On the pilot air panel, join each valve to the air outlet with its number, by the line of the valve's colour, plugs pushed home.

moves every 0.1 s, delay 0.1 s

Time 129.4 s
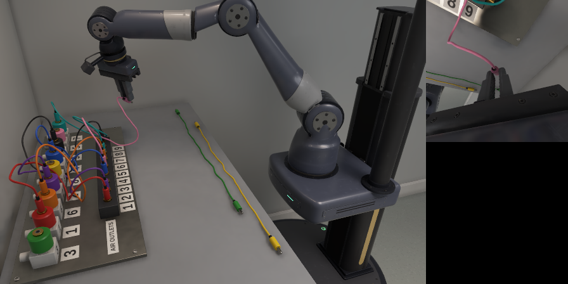C528 R432589490508597521411497546011e512528476

R459478472481502511500
R464482473480502512500
R466488474477502513500
R467497476475503513500
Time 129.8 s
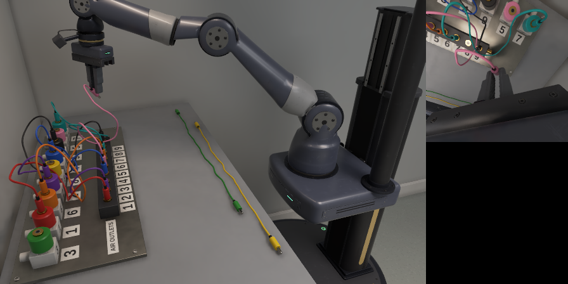C528 R414579478493600493413497549011e500541478

R465509482475503513500
R461518486476503514500
R463526491480503511500
R469531493484502508500
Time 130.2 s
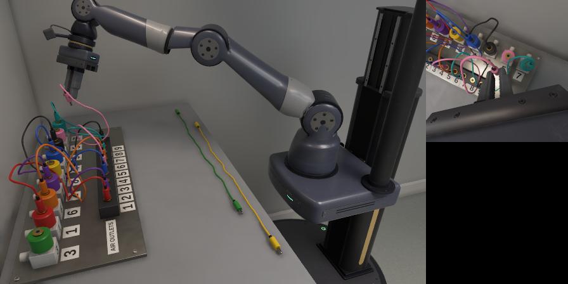C528 R401581469476590463415499552011e496548484

R480531496490502505500
R490524498495501503500
R497512499
hold
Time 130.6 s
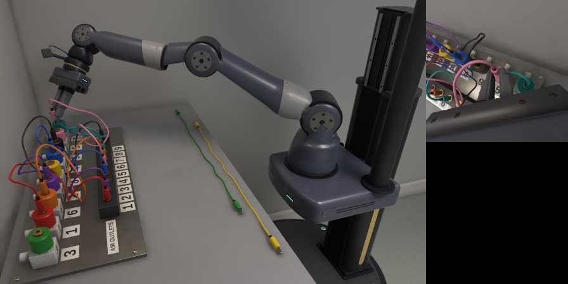C528 R389593466466577446416501555011e492556487

hold
hold
hold
hold
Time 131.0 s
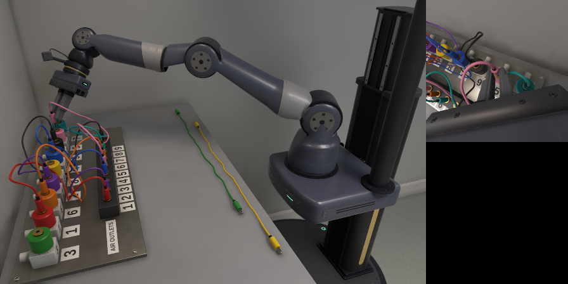C528 R388595466465577446416501555011e492557487

R502500499
hold
hold
hold
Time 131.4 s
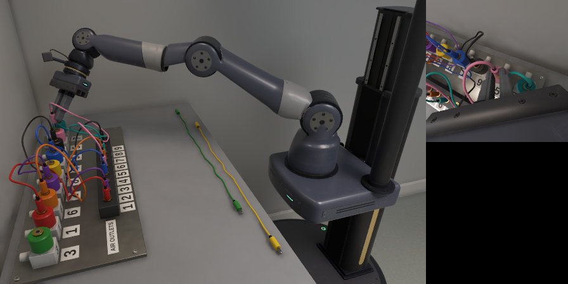C528 R389596466466577446416501555011e493556486

hold
hold
hold
hold
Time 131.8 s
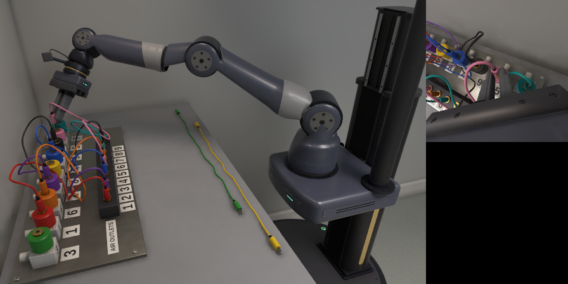C528 R389596466466577446416501555011e492556486

hold
hold
hold
hold
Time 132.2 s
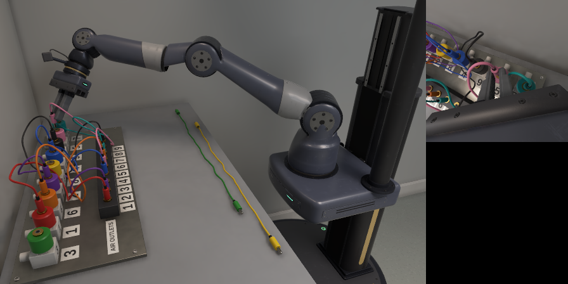C528 R389596466466577446416501555011e492556486

R501501501
R501503501
R501505501
R501506500
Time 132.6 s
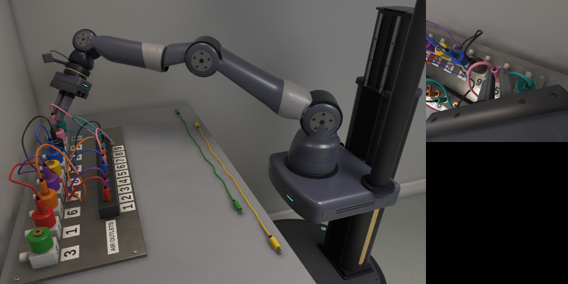C528 R389597466466577446416501555011e493556486

R501508500
R501511500
R501515500
R501516500
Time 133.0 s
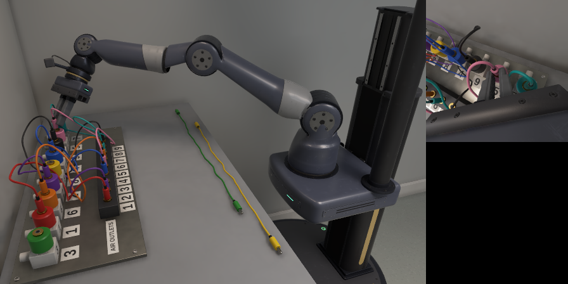C528 R389600466465577446416501555011e493555487

R501515500
R501511500
R501505500
R501498500
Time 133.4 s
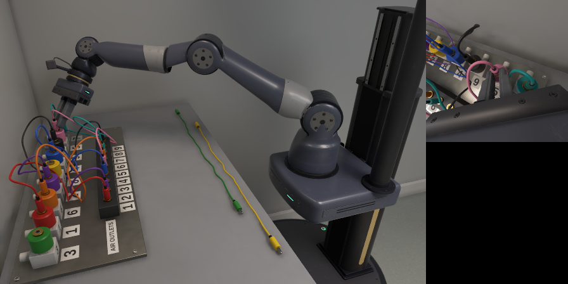C528 R389601466464576445416500555011e493555487

R501497500
hold
hold
R501497500500500501510
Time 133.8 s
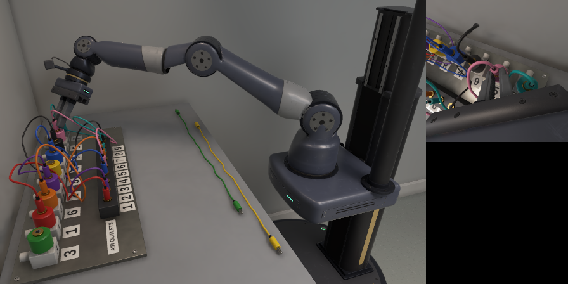C528 R389601466466577446416501555011e493556486

hold
hold
hold
R504493505501500499500
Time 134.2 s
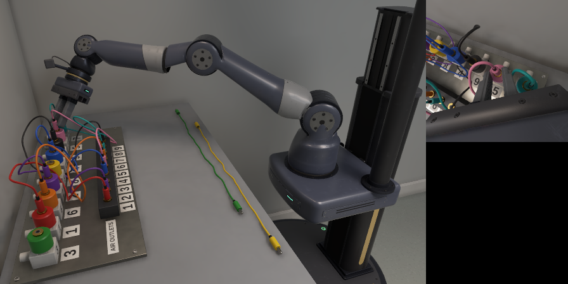C528 R389600466465577446416500555021e493555486

R509481513504499499500
R515468521507497499500
R520459528509496499500
R525458532511495499500
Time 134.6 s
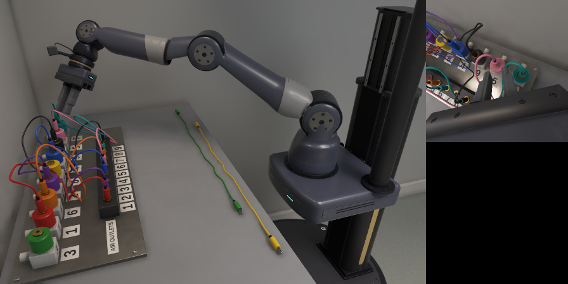C528 R392593472467580450415498553021e495552488

R531463533514493498500
R539472533518492497500
R548482532522490497500
R553492529525489497500
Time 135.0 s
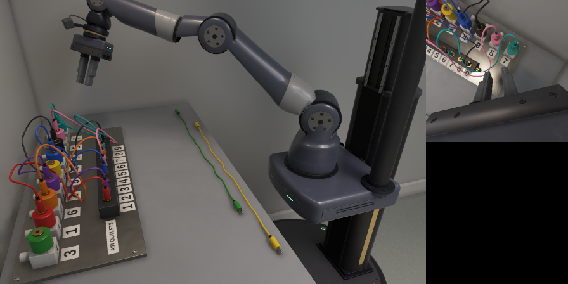C528 R405577486473590465410490543021e502541490

R556499528526489496500
R557503527527488496500
R555506527527488496500
R553510525527488496500
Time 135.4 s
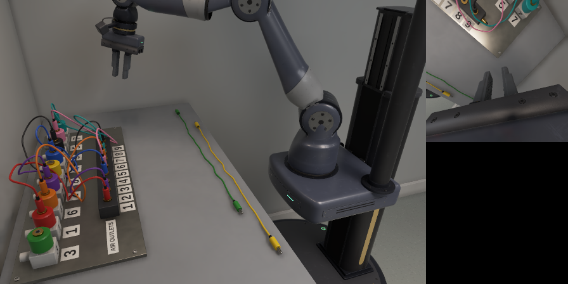C528 R428576499481598497404482522021e523520485

R550515524526488496500
R548521522526488496500
R546527521526489496500
R544533521526489496500
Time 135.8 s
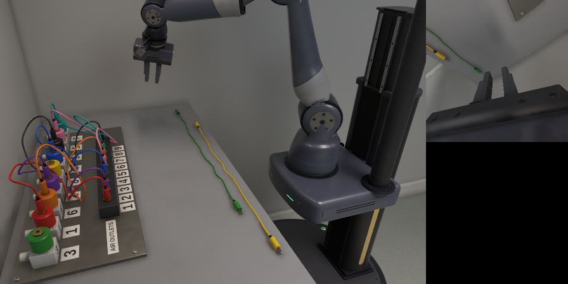C528 R450582510483593532401483497021e542509480

R540537520526488496500
R532539521524489497500
R521540524520491497500
R510537524515493497500
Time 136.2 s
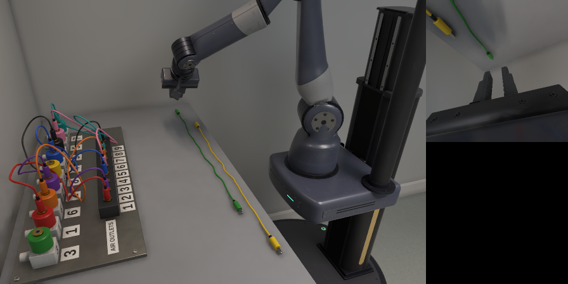C528 R469600521478573565404495473021e550506477

R501529520510495498500
R498519513506497500500
R499508506
hold
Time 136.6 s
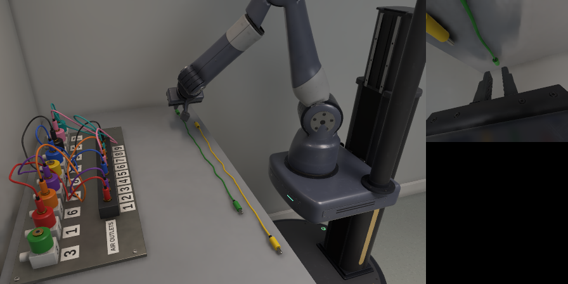C528 R469611528475565572406501467021e540510479

hold
R500499500
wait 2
R499499500
hold
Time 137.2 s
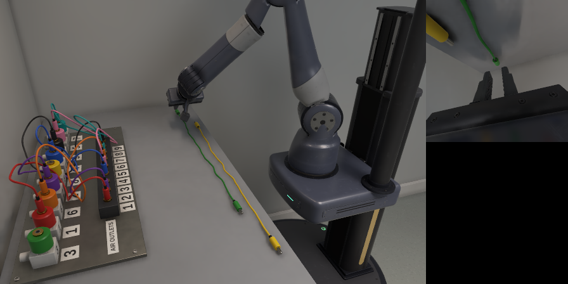C528 R469611528475564572406500467021e539510479

hold
hold
R498507508
R495513516
R494515517
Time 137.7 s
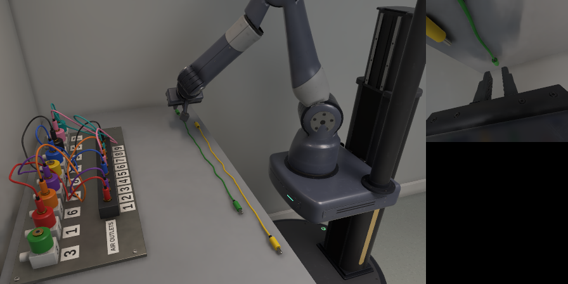C528 R469612530475564572406500467021e538511480

R495513515
R496510512
R498506509500500500479
R499503504
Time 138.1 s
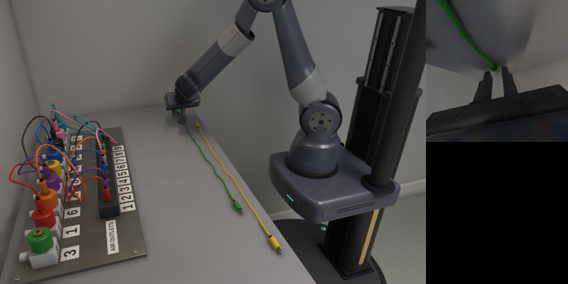C528 R466618536475564572406500467021e532514484

hold
hold
R501497499500501500500
R500485497497503502500
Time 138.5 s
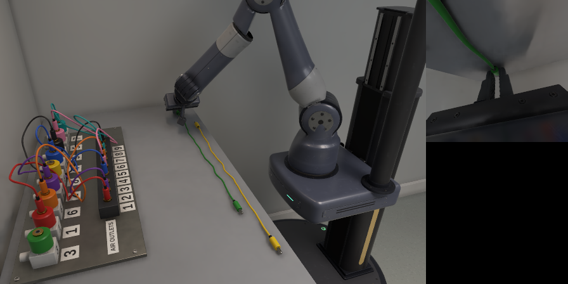C528 R466619537475564572406501467011e531514484

R499471493493507505500
R497464480488511508500
R494463465484514509500
R493464456482516510500
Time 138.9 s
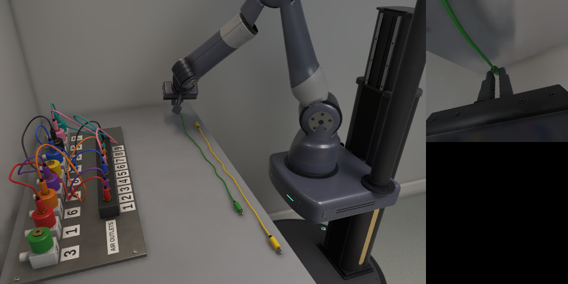C528 R465609533477570568403491477011e539510482

R492466452482516511500
R491467450482517512500
R491467450481517511500
R491467450481517511500
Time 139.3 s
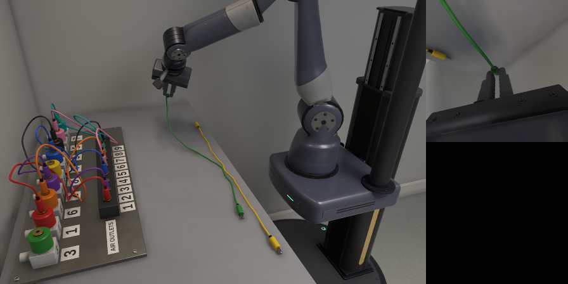C528 R462595515479581555403474502011e549507477

R491469451481517511500
R490471448481517512500
R490476447481517512500
R488483445481517512500
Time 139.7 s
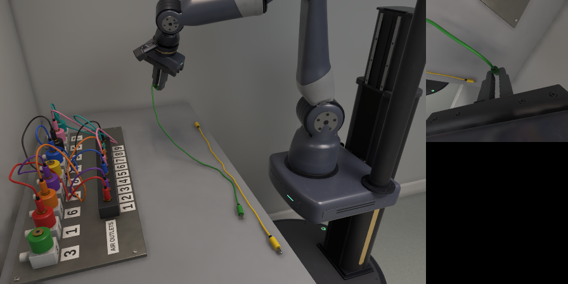C528 R457580490475591533416463539011e554505474

R486490442480517512500
R485498441480517512500
R484504441481517511500
R484509441482516511500
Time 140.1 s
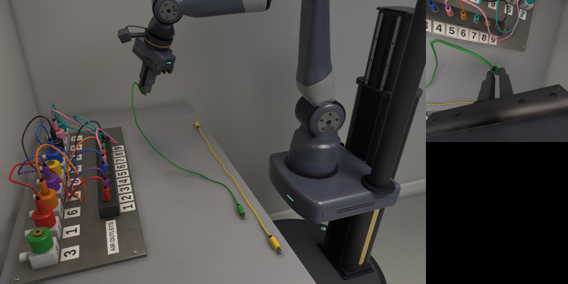C528 R453575468466593516434465566011e554505471

R483512441482516511500
R483512441482516511500
R483513441481516511500
R484515443482515511500
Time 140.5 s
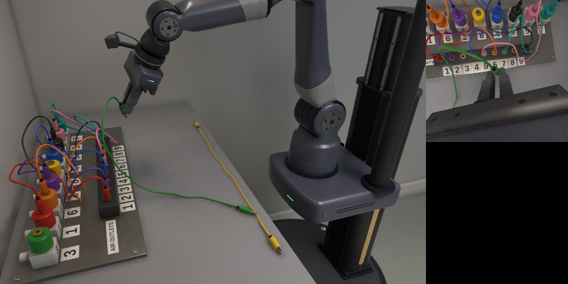C528 R445579438452588500461479590011e550507466

R485518450484514510500
R489524466489510507500
R494530482493505504500
R497532494496503503500
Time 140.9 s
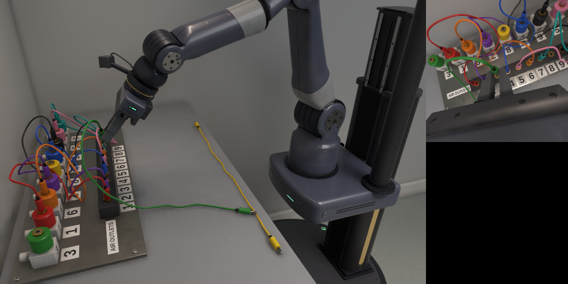C528 R438587417440580493482496598011e543510459

R498529499
R499527500499501501500
R499523500
R500515500
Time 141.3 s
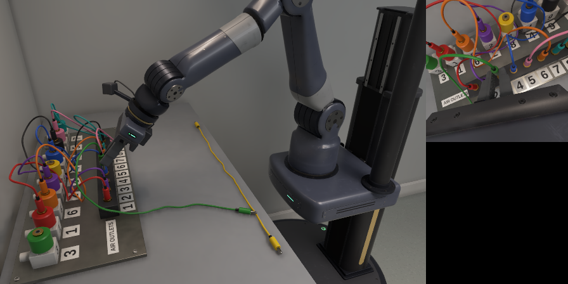C528 R437598415438578491485499599011e539513456

hold
hold
hold
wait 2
R500499502
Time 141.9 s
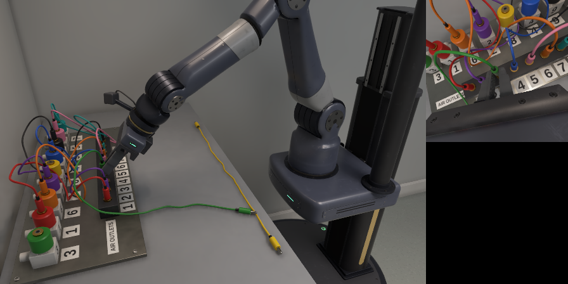C528 R437604415437577491485499599011e537514455

hold
hold
hold
R501502501499500500500
R501505501
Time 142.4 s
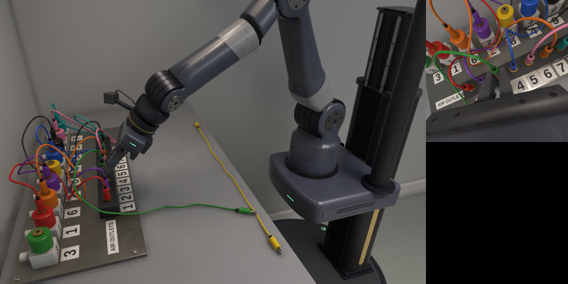C528 R437604415437577491485499599011e537514455

R500506501
R500507501
R501509501
R501513501
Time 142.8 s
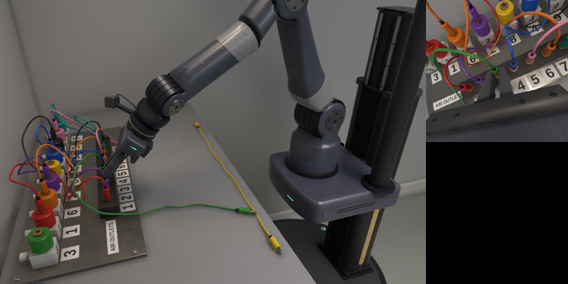C528 R437606416437577491485500599011e536514454

R500518501
R500516501
R501516501
R501511501
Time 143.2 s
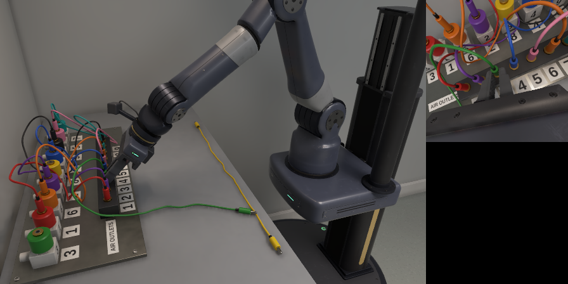C528 R437610415435576490485500599011e534515453

R501505501
R501498501
R501497501
hold
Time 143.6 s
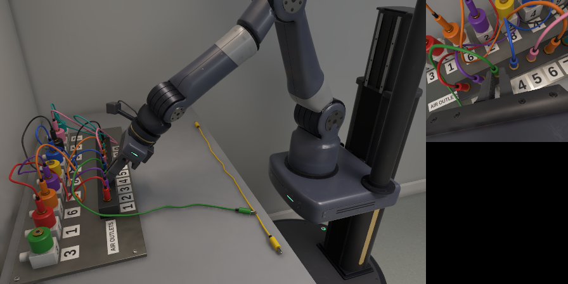C528 R437610415437577491485500599011e535515454

hold
R501497501500500500510
hold
R501498501
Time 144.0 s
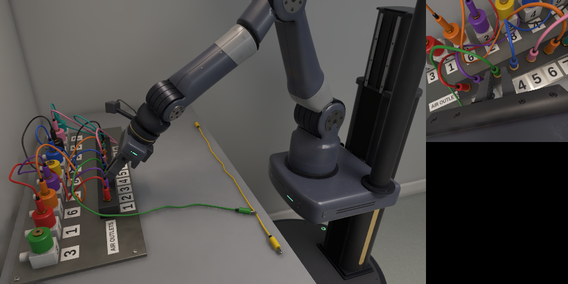C528 R437609415437577491485500599017e535515454

hold
R506493502500501499500
R515482503500501497500
R525469504499501495500
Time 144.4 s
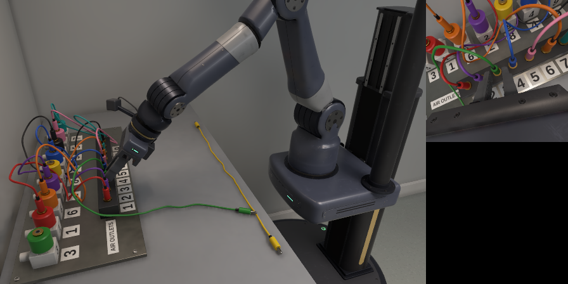C528 R438608416438578491486500599021e536514454

R532461505499501493500
R535457505500501492500
R537456505500501492500
R540459503500502488500
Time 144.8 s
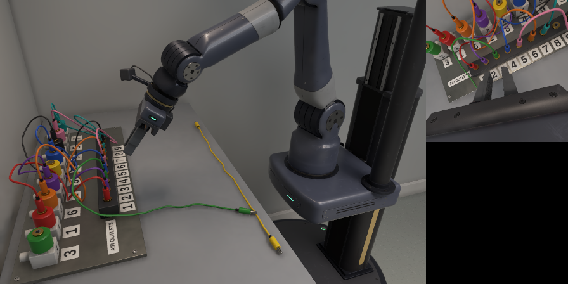C528 R453590418446584492488502599021e549508461

R543465499499503482500
R541479494499504477500
R536496490499505474500
R531510487499505472500
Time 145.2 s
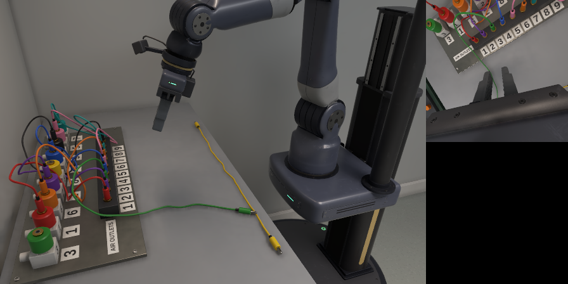C528 R469577417467594492492505600021e558505465

R528517488499505472500
R527520489499505472500
R526521489499505472500
R526522489499505472500
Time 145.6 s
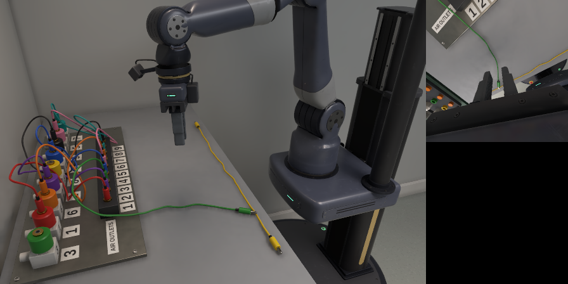C528 R483584411512599492504508600021e549508459

R525522490499505473500
R525524490499505472500
R526526489499505472500
R529529490499505474500
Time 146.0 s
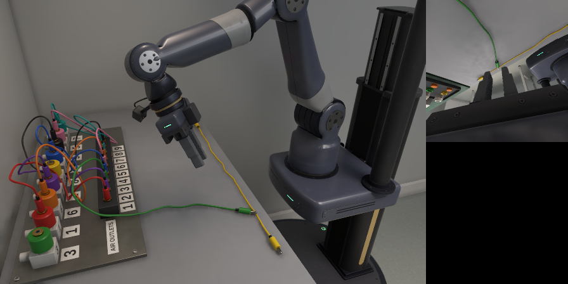C528 R493593406546588489513505599021e535515453

R530532491498504478500
R528531492499503482500
R521525494499502489500
R514516498499501495500
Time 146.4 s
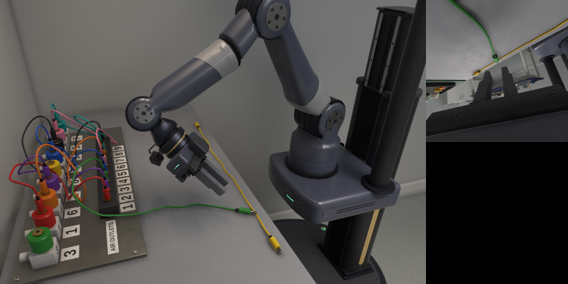C528 R506608402574566484521500598021e525523447

R507507500500501498500
hold
hold
hold
R508505499
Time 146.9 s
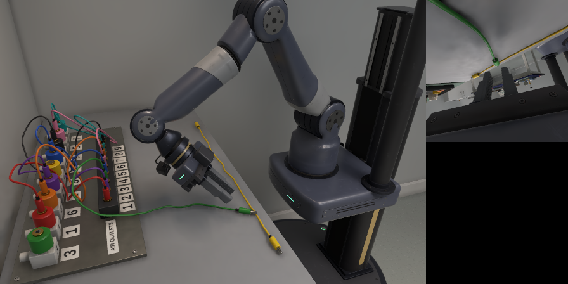C528 R509611401576563483522500598021e524524445

R515512497
R517513496
R516512497500501500500
R513509498
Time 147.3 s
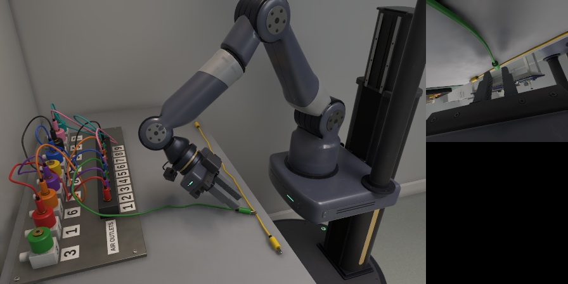C528 R514615400576563483522500598021e525524444

R508506499500500500479
R504503500
hold
hold
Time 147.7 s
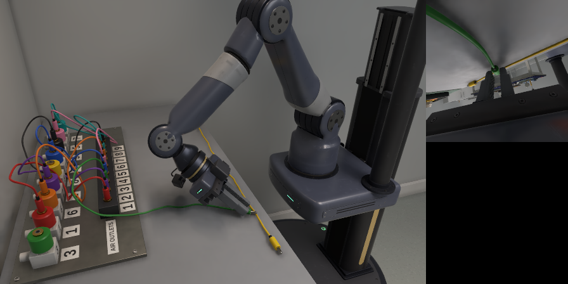C528 R518618399576563483522499597012e525524443

R500497501500500501500
R497485500501500504500
R492472498502500508500
R477467493503500513500
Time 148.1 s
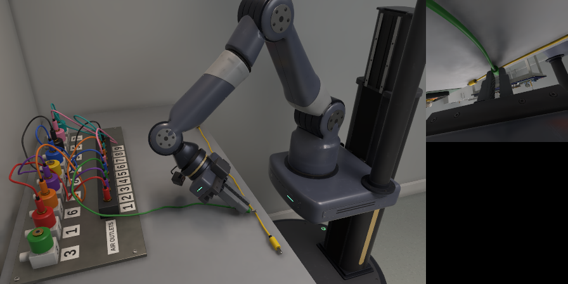C528 R517616399574565483523499597011e527523444

R461469489503500516500
R452473486504500518500
R449475485505500519500
R447475484505500519500
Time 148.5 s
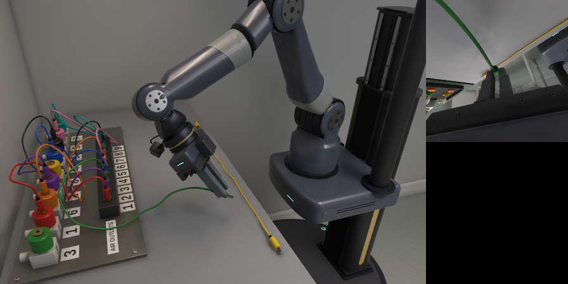C528 R502603394557581487523500597011e531519445

R446475484504500519500
R446476484504500520500
R448477485504500519500
R446476484504500520500
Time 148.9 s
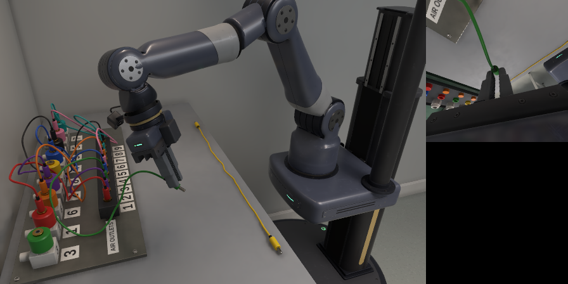C528 R478592387531595494523499597011e527524440

R446476485505500520500
R451478487505500520500
R452481488505500521500
R457487489505500523500
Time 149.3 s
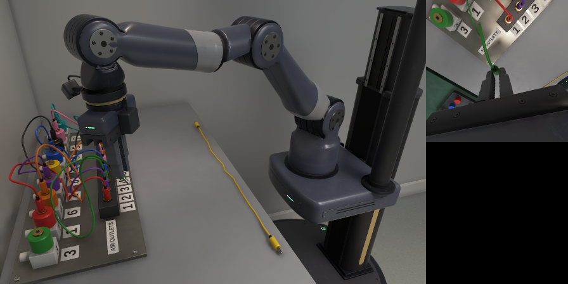C528 R455581379502600501523499597011e519537431

R459495489506500526500
R461505483507500528500
R460516477507500529500
R465526477506500525500
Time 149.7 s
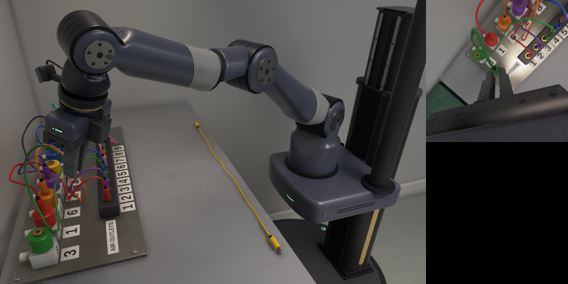C528 R436579373465593509524499597011e517546423

R471532480505499520500
R480531488503499512500
R489526495501499506500
R496515499
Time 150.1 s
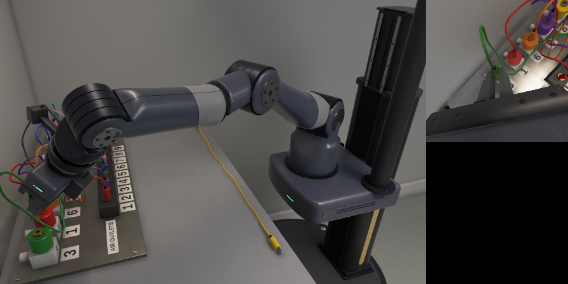C528 R423592365440578516524499597011e517554416

hold
R501501501
hold
hold
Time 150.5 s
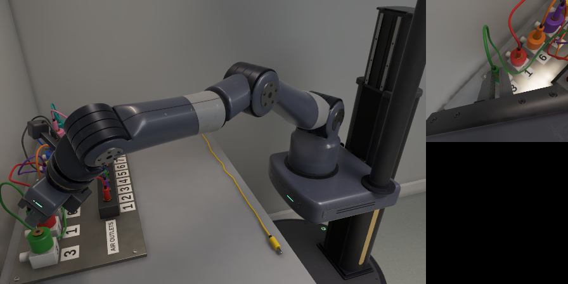C528 R422596364438577515523499597011e517555416

R501501501
R501503501501500500500
R502505501
R501506501
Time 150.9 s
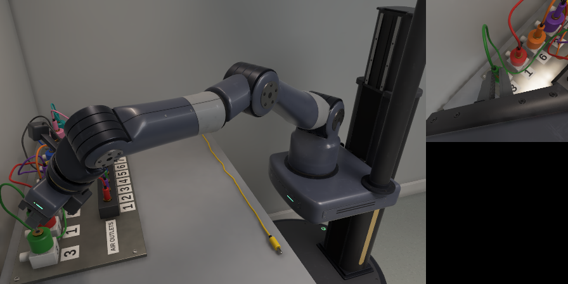C528 R422596364438577516523499597011e517555416

R501508501
R501512501
R500516501
R500516501
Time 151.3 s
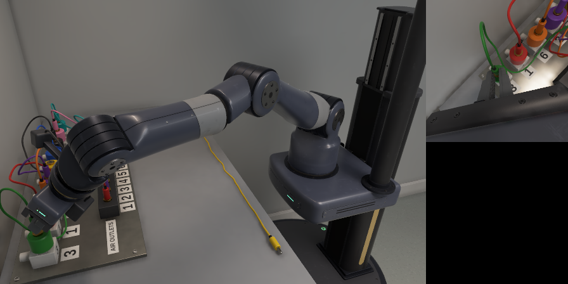C528 R422600364438577516524498597011e518555416

R500516501
hold
R500506501
R500499501
